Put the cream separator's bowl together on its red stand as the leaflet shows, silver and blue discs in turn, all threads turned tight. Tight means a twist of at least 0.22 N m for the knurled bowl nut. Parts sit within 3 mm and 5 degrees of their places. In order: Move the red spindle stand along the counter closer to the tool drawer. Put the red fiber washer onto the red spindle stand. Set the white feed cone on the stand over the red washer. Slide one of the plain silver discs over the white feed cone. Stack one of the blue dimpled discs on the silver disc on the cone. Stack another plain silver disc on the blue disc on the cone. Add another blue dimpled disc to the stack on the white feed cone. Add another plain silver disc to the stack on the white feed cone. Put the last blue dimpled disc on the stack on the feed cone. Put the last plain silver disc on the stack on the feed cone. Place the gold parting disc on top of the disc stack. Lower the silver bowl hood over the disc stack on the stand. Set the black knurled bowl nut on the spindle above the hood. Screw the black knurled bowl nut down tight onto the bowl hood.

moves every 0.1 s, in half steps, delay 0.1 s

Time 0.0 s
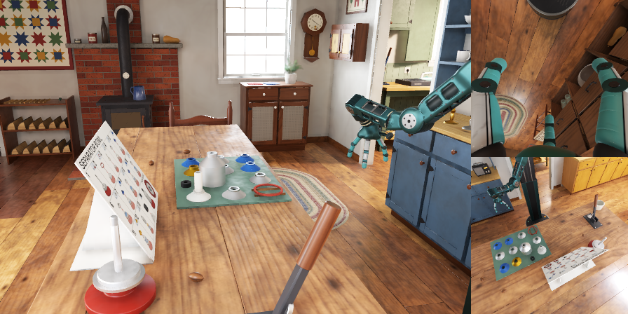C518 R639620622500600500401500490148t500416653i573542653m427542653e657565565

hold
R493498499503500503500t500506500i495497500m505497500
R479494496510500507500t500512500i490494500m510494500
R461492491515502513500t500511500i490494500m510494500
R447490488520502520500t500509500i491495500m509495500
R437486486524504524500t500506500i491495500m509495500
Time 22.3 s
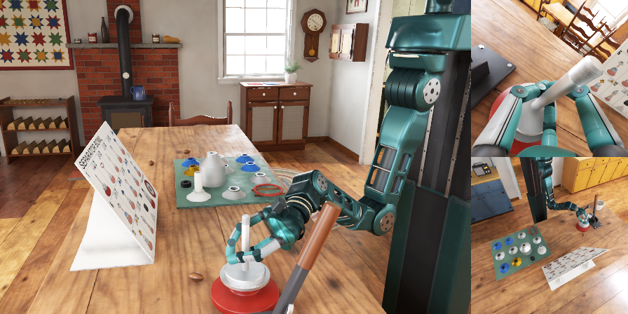C518 R500605417414543471468500595000t500493653i505503650m494504653e595612478

R500490500t500478499i521512502m480512500
R500490500t500480500
R500488500
R500488500
R500490500t500499500i501500500m499501500
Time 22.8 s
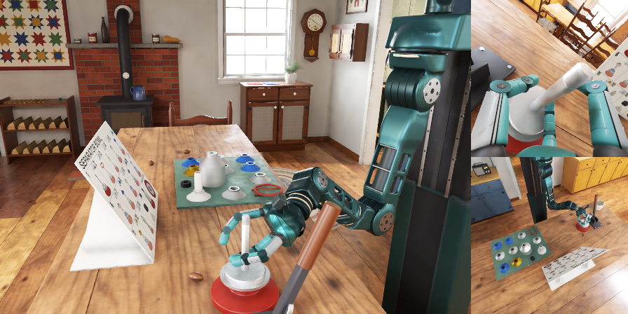C518 R500602417414543471468500595043t500470653i526515652m474515653e594612477

R500492500t500501500
R500492500m501500500
R502492499
R511492504
R523490507i499499501
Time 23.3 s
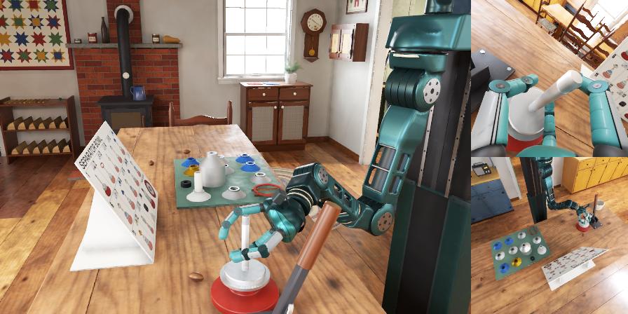C518 R500600417414543471468500595045t500470653i527516652m473515653e593612477

R538486512t500501500m501499500
R548482516501500497500i499499500
R554480518
R554480518
R547484517
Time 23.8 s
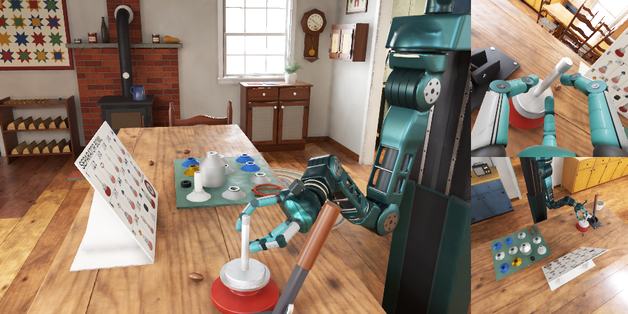C518 R509597420415544471468500595042t500471652i526515653m474515653e598613479

R536488513
R520494506
hold
hold
R498500501
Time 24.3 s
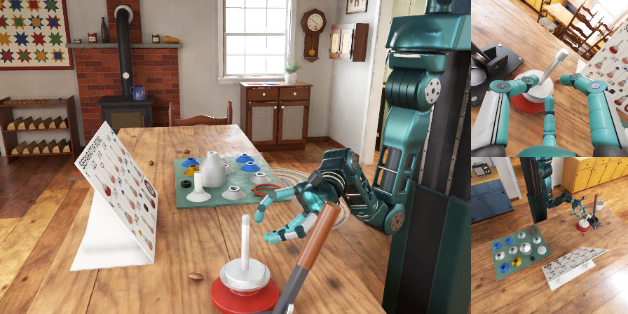C518 R518593423415544471468500595042t500471652i525515652m475515653e602614481

hold
hold
hold
Rt500479501i492496502m487508501
Rt500473502i483490493m482511503
Rt500473501m482511502
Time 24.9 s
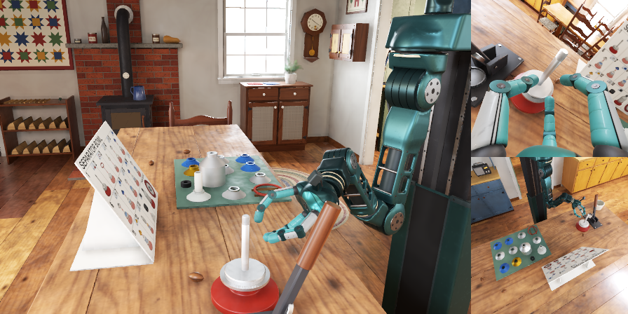C518 R518593423415544471468500595042t500470653i525515652m474515653e602614481

Rt500483500i484491491m481511500
Rt500488500i485491489m481511498
Rt500491501i486492489m484509499
Rt500492501i486492488m489506499
Rt500492500i488493487m492505500
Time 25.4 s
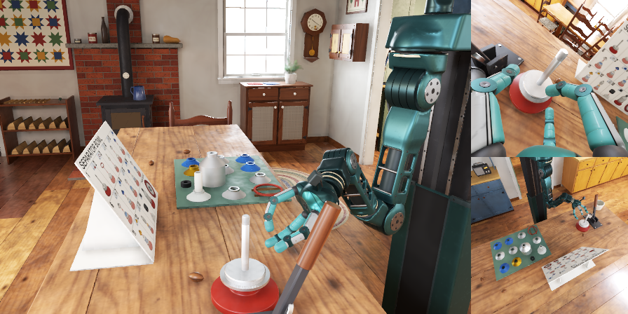C518 R518593423415544471468500595072t500434655i499499639m443533654e602614481

Rt500491499i488493486m493504499
Rt500491499i489494485m493504499
Rt500492499i492496487m493504499
Rt500492498i496497489m494503499
R499500503t500494498i498499493m496502499
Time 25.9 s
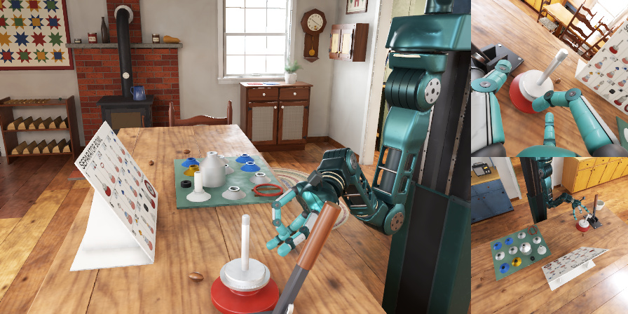C518 R518593423415544471468500595100t500422654i483490621m433539653e602614481

R495504513500506496500t500494499i499500494
R493508529498512490500t500496499i500500494
R488510547498518486500t500496499i500500494
R485514561496522482500t500498499i500500494
R483516571496526480500t500499500i500500495
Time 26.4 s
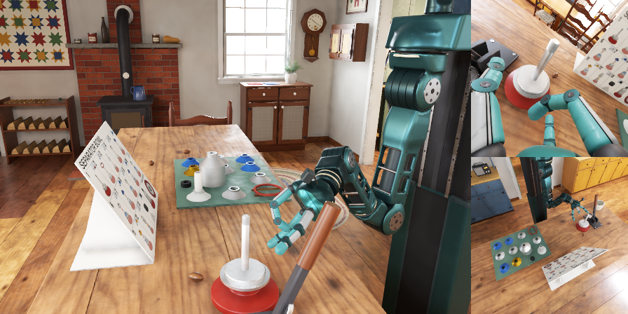C518 R517595429416549477475503597112t500412652i480489608m428542652e602614482

R485518576495530478500i501500495
R486516578494532476500t500501500i501500495
R486514578492532477500i501500496
R488514577493530479500t500502500
R493516578493530479500t500502501
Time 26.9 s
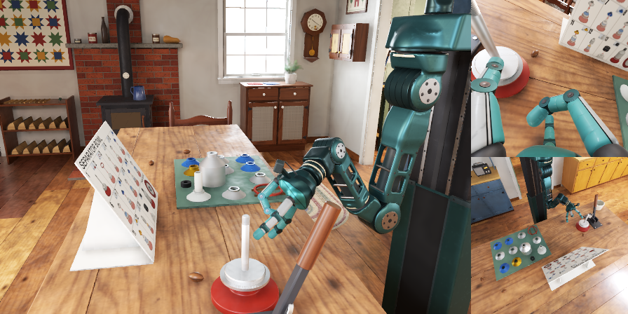C518 R513600449423564495502511599112t500412652i481489600m428542652e599614483

R494514577490530478500t500502501
R494512577490532478500
R496512576489532481500t500501500
R499514577489532481500t500501500
R501512576487530481500t500501500
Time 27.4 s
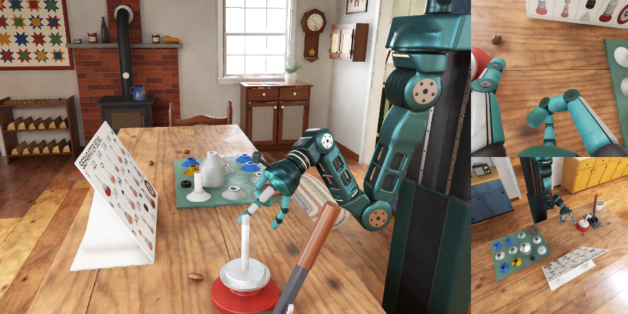C518 R512604470438578508532516593110t500415653i481489599m428542652e595613486

R503510575487530481500
R505510576487532481500
R507510576488532483500
R509510575486532484500
R511508574485532485500
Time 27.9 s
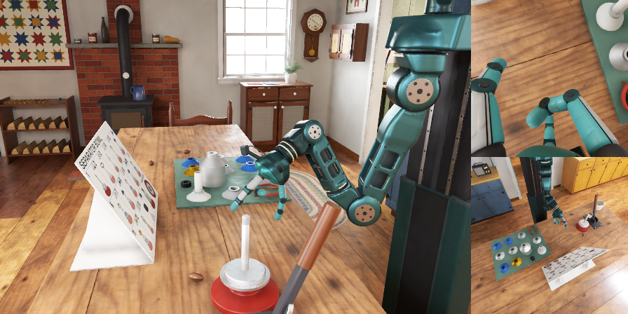C518 R513607491454588513559519578110t500416653i481489599m428542652e590612491

R511506574485530485500
R513508575485530485500
R516508576484532488500
R518506575484532488500
R520504574484532488500
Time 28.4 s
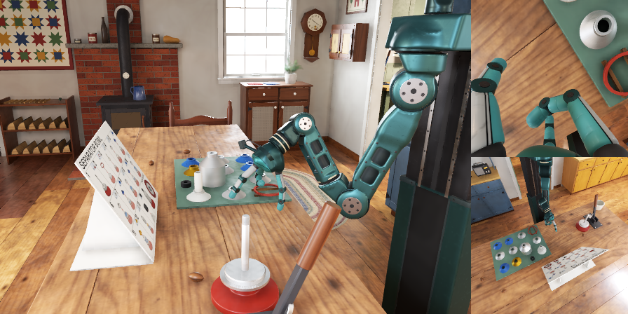C518 R517609510470595509581520555110t500416653i481489599m428542652e587610499

R521504574482532488500
R524506575483530490500
R524506575481530491500
R526504574481532491500
R530502574482532493500
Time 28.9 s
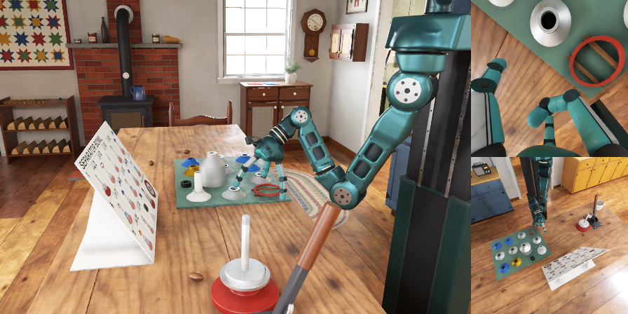C518 R523611528480598501594519530110t500416653i481489599m428542652e585608509

R532502573482532493500
R532502573480530494500
R532502569482530495500
R531502565483528496500
R525502552486522498500
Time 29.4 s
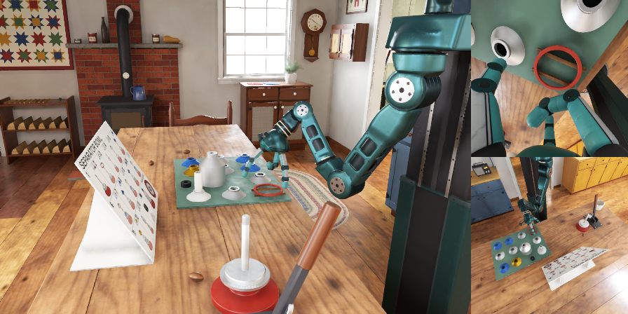C518 R532612549485598486599515496110t500416653i481489599m428542652e587604519

R521500537490514498500
R511500519497508499500
hold
R499500498500500500500
hold
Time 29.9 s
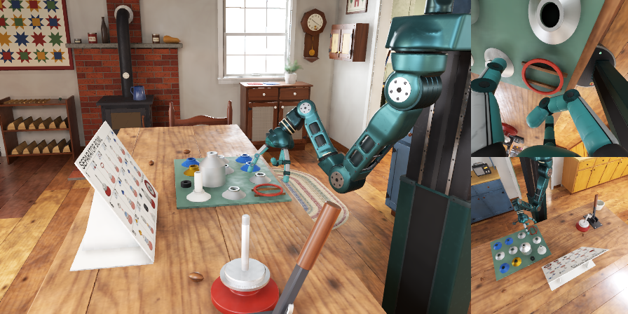C518 R536612557484597480598513483110t500416653i481489599m428542652e589603524

hold
hold
hold
R500520500
R501538497
R501544497
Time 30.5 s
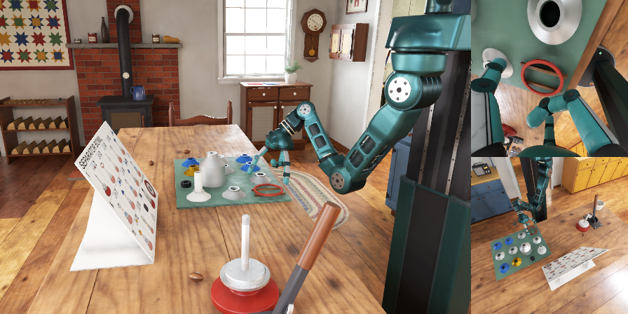C518 R536614557484597480598513483110t500416653i481489599m428542652e589603524

R500540500
R500536500
R500532500
R500520500
hold
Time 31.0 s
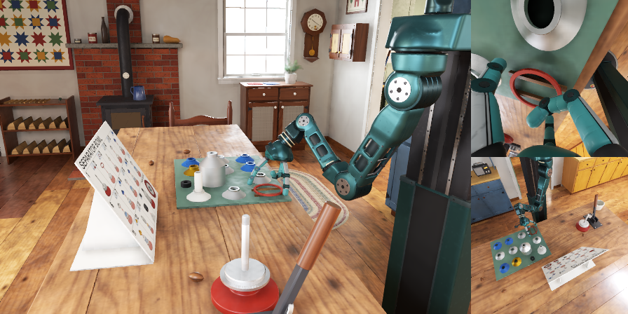C518 R536624557484597480598513483110t500416653i481489599m428542652e592606519

hold
hold
Rt500503500m505497501
Rt500522506m515491505
Rt500522506m515491505
Rt500520505m515491504
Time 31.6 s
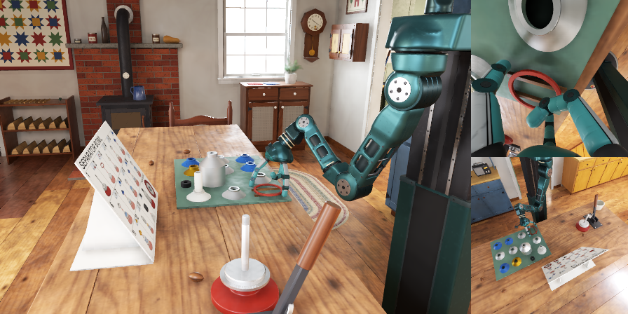C518 R536624557484597480598513483095t500428656i481489599m436537655e593607518

Rt500511501m515491502
Rt500509501m515491502
Rm515491502
Rm515491502
hold
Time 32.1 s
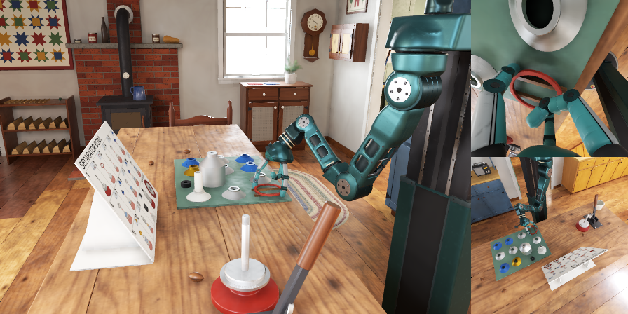C518 R536624557484597480598513483084t500435658i481489599m444533657e593606518

Rt500511501
Rm513492501
hold
R499498498
R492484491500496500500
R483468481500492500500
R468458462500486500500
R452456445500480500500
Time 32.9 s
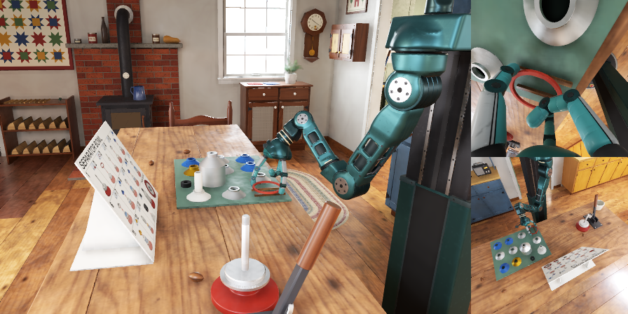C518 R534620554485597479598513487084t500435658i481489599m444532658e591606519

R439456431500474500500
R433458422500472500500
R431464419500470500500
R431466419500470500500
R431468419498472501500
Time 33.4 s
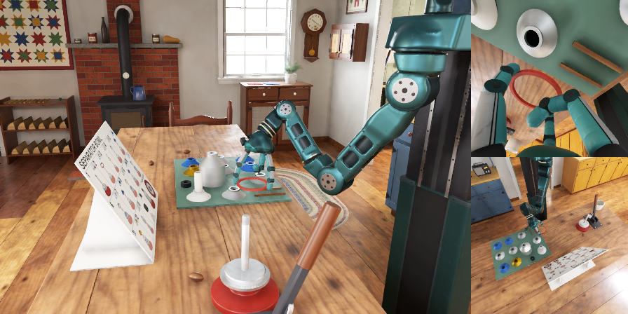C518 R519610537490597477599513508084t500435658i481489599m444532658e578601519

R431470419498474501500
R433470418498474501500
R436468414500474500500
R441468410500474500500
R449468409499474503500
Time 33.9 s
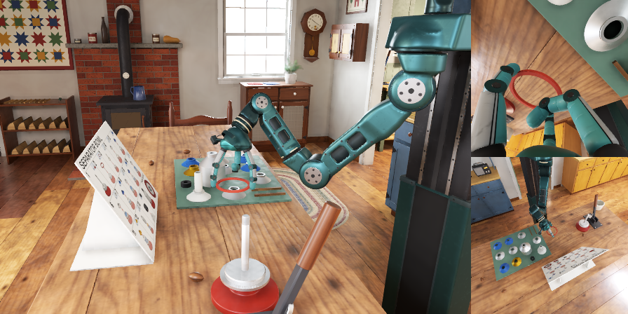C518 R500601512497597475593512535084t500435658i481489599m444532658e563594513

R456468406499476503500
R462466403498476501500
R469464400498474501500
R477464399500474500500
R487464396500476500500
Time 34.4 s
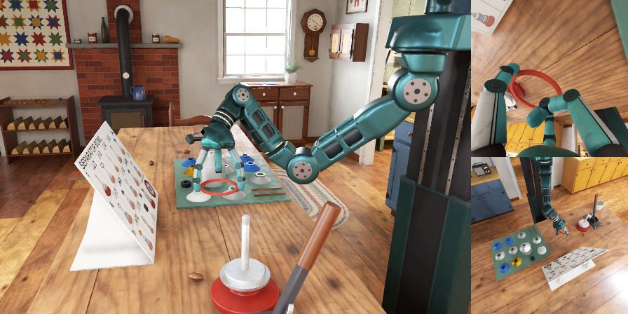C518 R490593490502597474583512554084t500435658i481489599m444532658e550586503

R495464395498476501500
R507464396498476501500
R516464397500474500500
R523464398500474500500
R527466398498476501500
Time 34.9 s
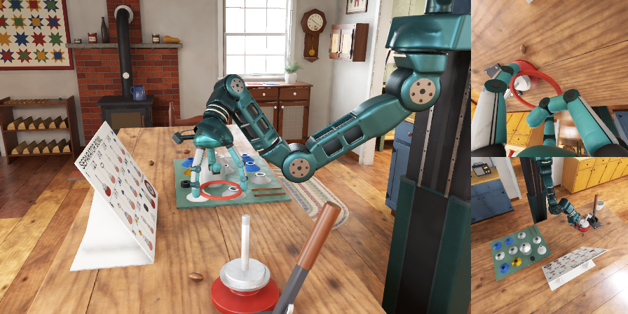C518 R490584462508597476569512571084t500435658i481489599m444532658e543579488

R530468399498476501500
R530470399500476500500
R529474402500476500500
R528482409498478501500
R521496429498482501500
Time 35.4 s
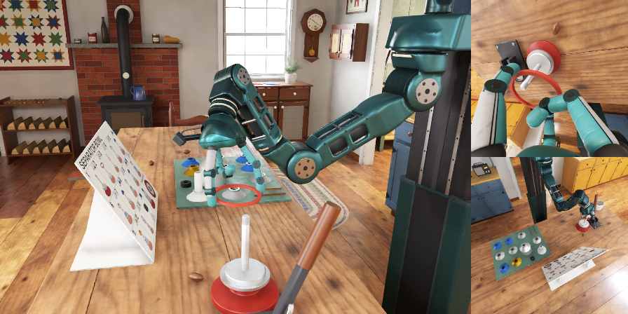C518 R498575433513597478550512586084t500435658i481489599m444532658e541573472

R514506452499488498500
R507506477499494498500
R501502493
hold
hold
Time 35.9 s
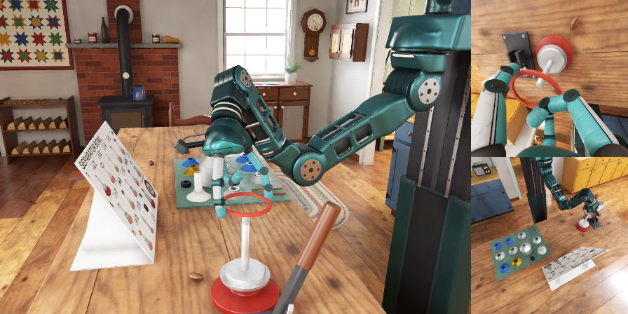C518 R501576424515597479543512590084t500435658i481489599m444532658e542572465

hold
hold
hold
R500518500
R500536500
R502552499499500498500
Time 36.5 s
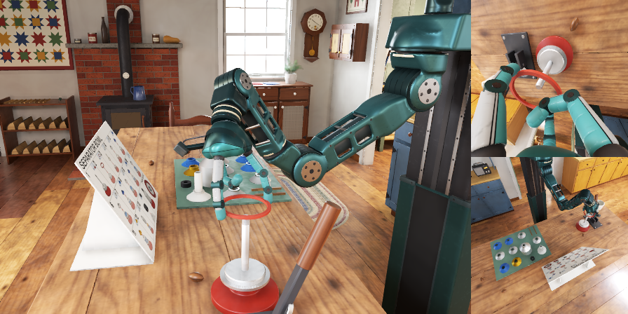C518 R501577424515597479543513589084t500435658i481489599m444532658e542573466

R502558499499498498500
R501570502
R500576500
R500582500
R500580500
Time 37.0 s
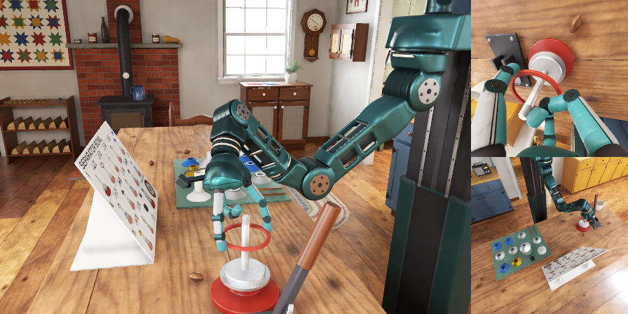C518 R501596424517596479542512590084t500435658i481489599m444532658e548582468

R501570502
R501554502
R500538500
R500526500
R500520500
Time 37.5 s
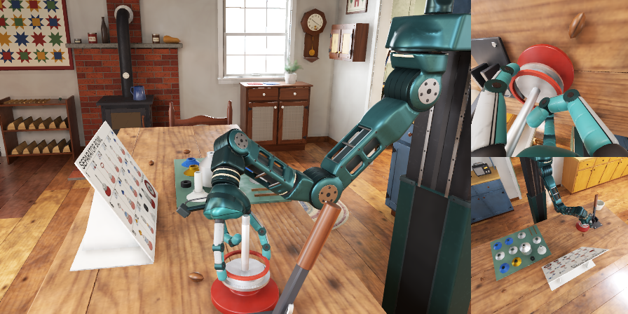C518 R501611424517596479542512590084t500435658i481489599m444532658e554589469

R500518500
hold
hold
hold
R500502500t500494498m495503500
Rt500490496m496502500
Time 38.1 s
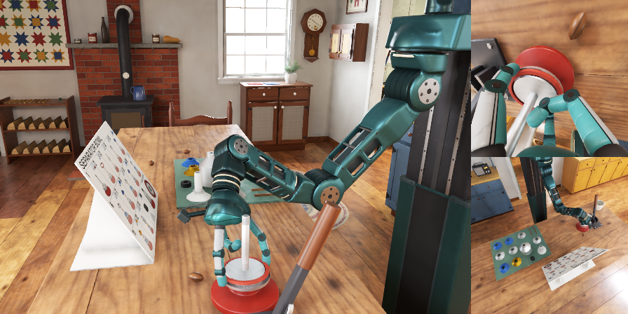C518 R501614424516596479542513590084t500435658i481489599m444532658e555590470

Rt500490496m496502500
Rt500490496m492504499
Rt500492497m490506497
Rm492504496
Rt500498499m494503496
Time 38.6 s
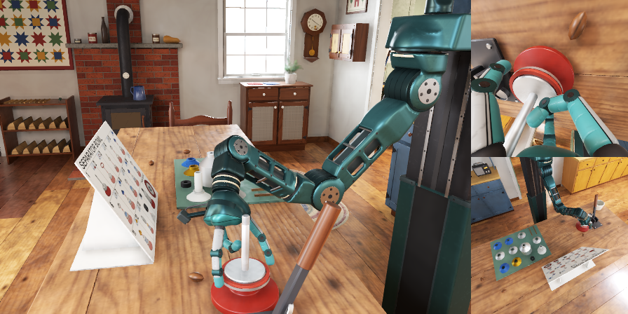C518 R501614424516596479542512590100t500421653i481489599m435538657e555590470

hold
Rm499501499
Rm500500499
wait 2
R500498500t500507500i528516541m503498499
R500494500t500512500i559534553m508495500
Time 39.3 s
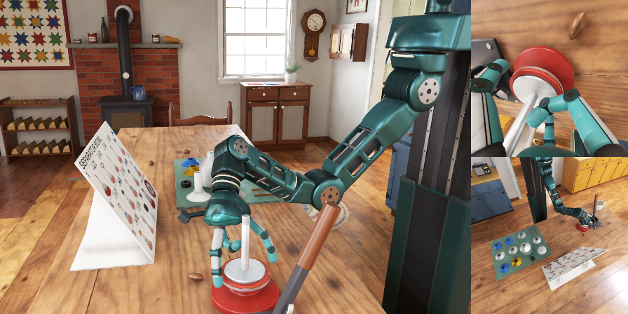C518 R501614424516596479542513590105t500419652i481489599m430540653e555590470

R500478500t500512500m510494500
R500458500t500509500m511494500
R500442500t500507500m510494500
R498420496502500499500t500509500m510494500
R504406485506500504500t500512500m511494500
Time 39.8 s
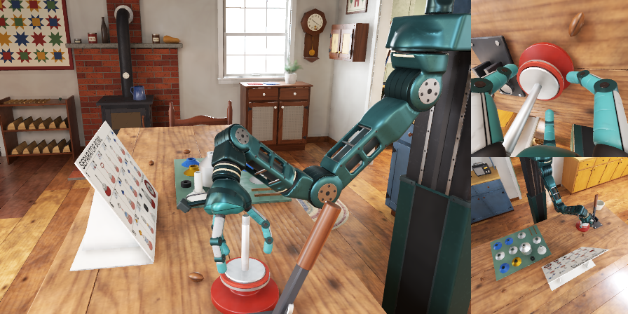C518 R501606424516596479542513590099t500435652i538522652m444532652e553587469

R510406469511500506500t500514500m510494500
R516424438515496509500t500512500m510494500
R514444413516494512500t500501500i496498500m504498500
R501460399515492513500t500507499i488493498m512493498
R485466397512494512500t500501500i499500500m501499500
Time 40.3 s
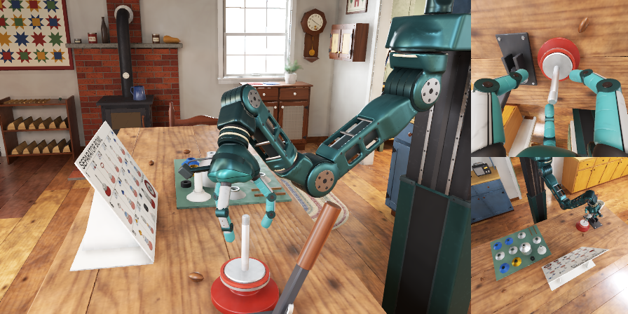C518 R504585413510599489540506591079t500451652i540523652m458524652e547575456

R475472398511494510500t500509499i494497499m509495499
R468472403509494511500t500500501i507504501m497502501
R468476413507496510500
R473480429503498507500
R483490457t500499500
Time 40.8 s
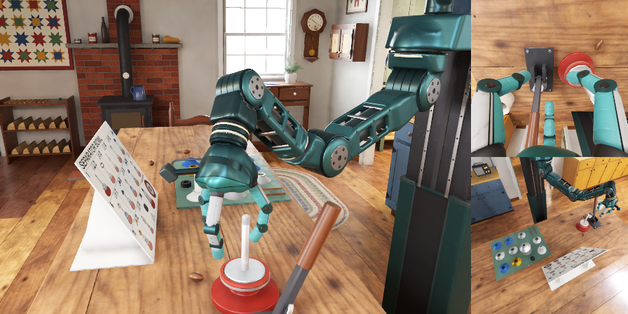C518 R497577387502600500535500594072t500455653i537522652m462522652e547554438

R492496486499500503500
R496500502499500503500
hold
hold
hold
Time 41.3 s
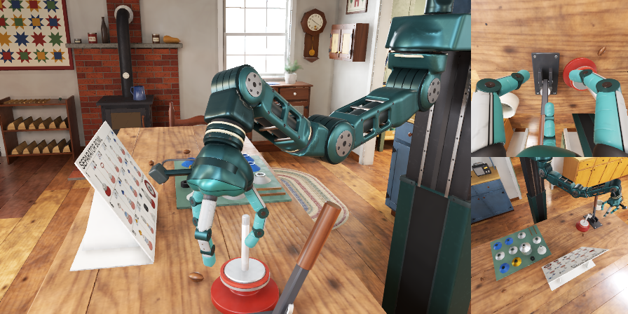C518 R495576382500600500534500594075t500454653i540523652m460523653e547548435

B500500495
B499500486
R498500501 B497500474
R497500503 B496500464
R498498505 B496500455
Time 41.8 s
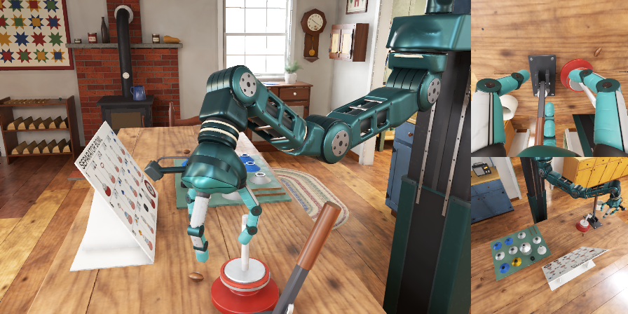C518 R491576387500600500538500593075t500454653i540523652m460523653e546548439

B495500447
B494500439
B494500432
R501500502 B494501427
R500500504 B493501422
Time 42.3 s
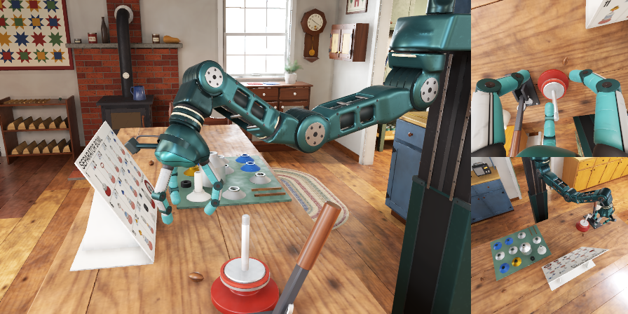C518 R475576418500600500555500583075t500454653i540523652m460523653e538548458

B492501419
B492501417
B492501417
B492501418
B492501420
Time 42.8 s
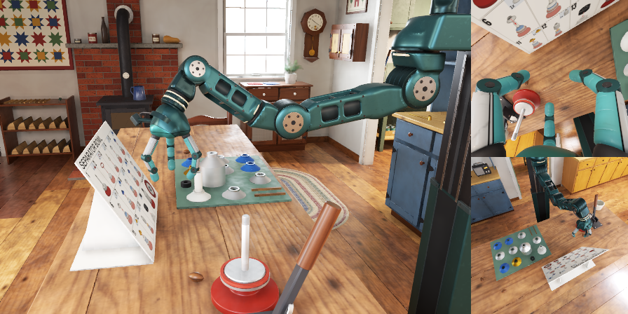C518 R463576469500600500577500563075t500454653i540523652m460523653e535548488

B493501424
B494501428
B494500434
R499500498 B494500441
B495500449
